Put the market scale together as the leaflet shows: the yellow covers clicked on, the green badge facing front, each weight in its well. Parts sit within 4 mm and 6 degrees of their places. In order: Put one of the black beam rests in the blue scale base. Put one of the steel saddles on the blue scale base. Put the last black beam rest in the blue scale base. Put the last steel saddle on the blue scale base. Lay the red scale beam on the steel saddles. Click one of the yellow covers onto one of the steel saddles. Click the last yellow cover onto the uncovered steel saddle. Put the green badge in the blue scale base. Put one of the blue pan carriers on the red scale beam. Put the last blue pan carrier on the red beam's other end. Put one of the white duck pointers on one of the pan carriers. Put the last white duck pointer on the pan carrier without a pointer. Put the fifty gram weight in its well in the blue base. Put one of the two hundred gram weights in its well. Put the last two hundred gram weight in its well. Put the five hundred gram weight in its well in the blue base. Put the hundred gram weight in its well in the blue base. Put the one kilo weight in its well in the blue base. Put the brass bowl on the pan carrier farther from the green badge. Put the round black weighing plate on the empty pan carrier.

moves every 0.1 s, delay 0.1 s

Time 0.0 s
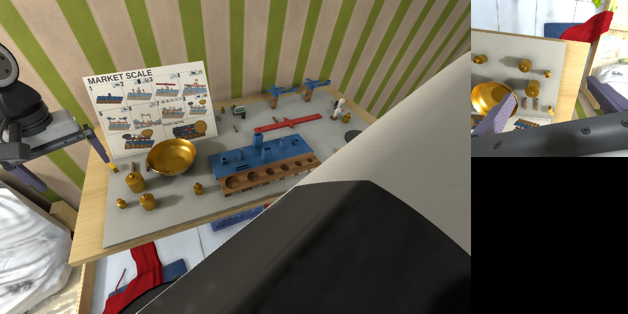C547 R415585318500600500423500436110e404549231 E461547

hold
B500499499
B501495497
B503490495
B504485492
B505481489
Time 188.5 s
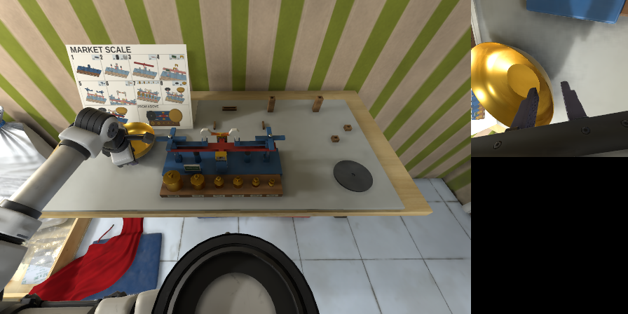C552 R416632354486593534537536415018e410579245 E500552

hold
hold
hold
hold
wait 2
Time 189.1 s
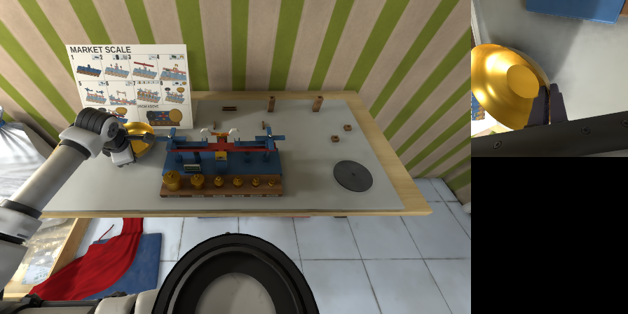C552 R416632354487593534537536414005e410579245 E500552

hold
hold
R499500499
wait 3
R500490500
R500478500
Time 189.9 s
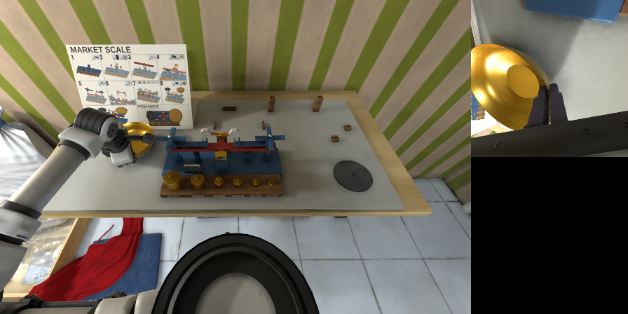C552 R416632354486593533537536414005e410579245 E500552

R502461501
R506450501
R514443501
R522442501
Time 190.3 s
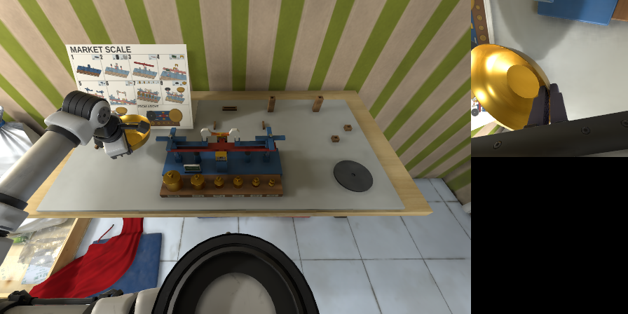C552 R418614354487594532538535414005e410569246 E500552

R532446502e502475510
R540452502501503501500e503476513
R550459503501513501500
R557464504502524500500
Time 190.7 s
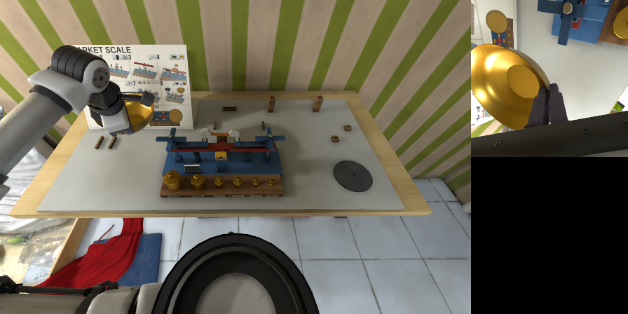C552 R430596355487594532535535413005e412559252 E500552

R561471504502535500500
R561477504502541500500
R560483503501545500500
R558486502501545500500
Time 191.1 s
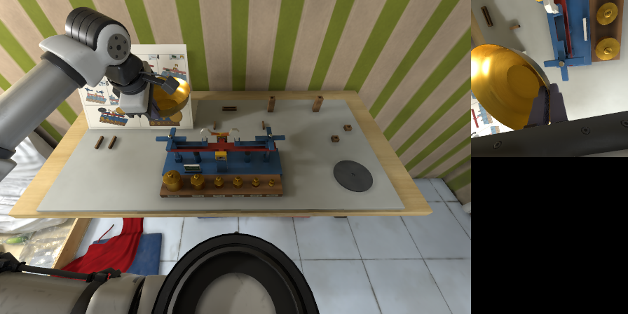C552 R454586356505594535489535407005e412559260 E500552

R555489501502545500500
R554491501502545500500
R554493501501545499500
R556494501501545499500
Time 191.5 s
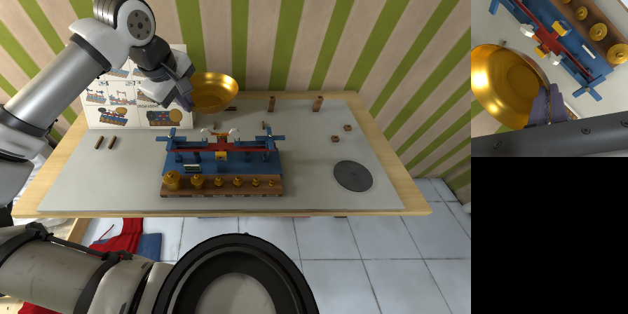C552 R477582356524594525436535432005e415562276 E500552

R558499500501544499500
R559504499502541499500
R551512499501533499500
R539520499501524498500
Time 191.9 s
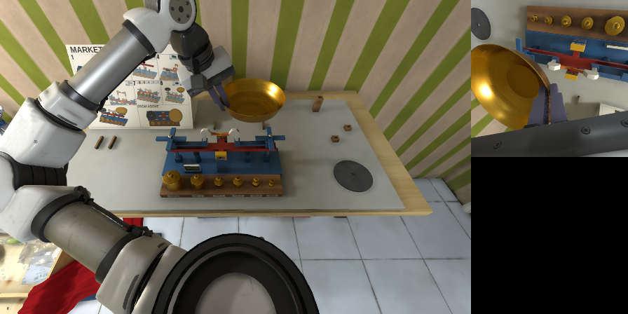C552 R500582356534594507408535480005e423566295 E500552

R523525500500515498500
R510524500500508498500
R502515500
hold
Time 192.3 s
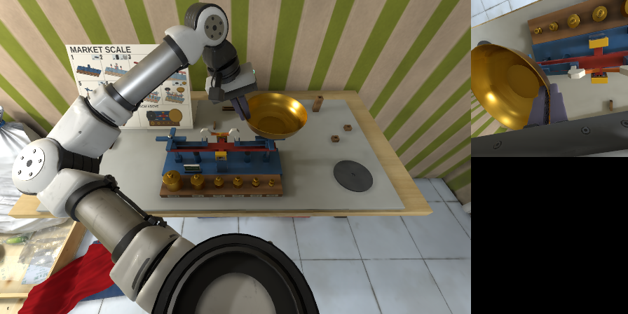C552 R508593356535594500406535498005e425572300 E500552

hold
hold
R500500499501500498500
R500503498501500497500
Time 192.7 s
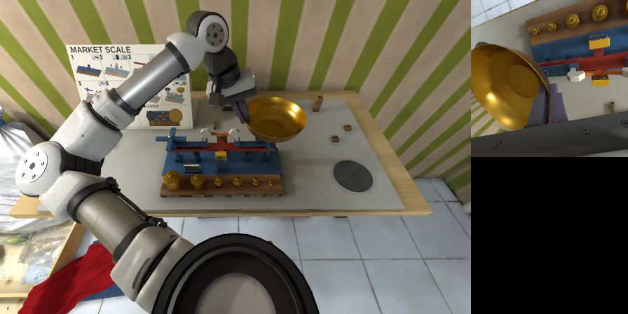C552 R508593356535594500407535498005e425572299 E500552

R500503498
R499502499
R500502499
R500502499
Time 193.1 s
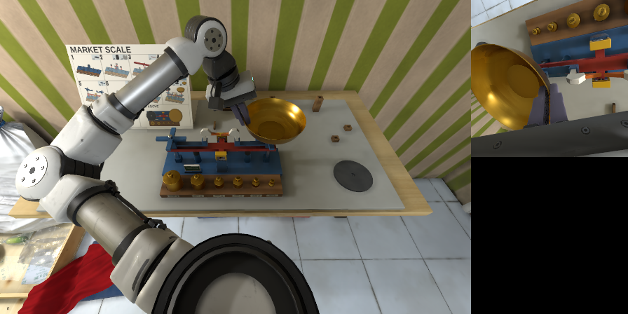C552 R508595355537593501407537498005e424574299 E500552

R500502500
R500502500
R500503500
R500503499
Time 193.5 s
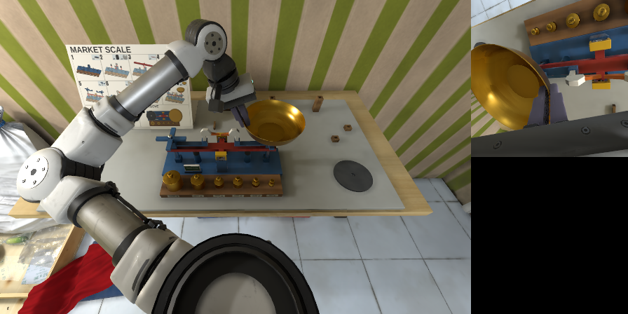C552 R508597355537593501407537498005e424575298 E500552

R500503499
R501503500
hold
R500500500
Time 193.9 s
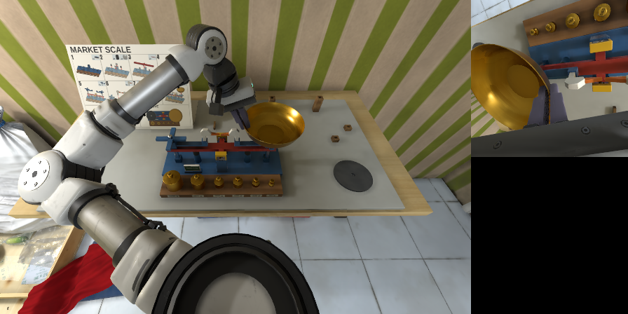C552 R508598355537593501407537498005e424576298 E500552

hold
hold
R500500500500500501530
hold
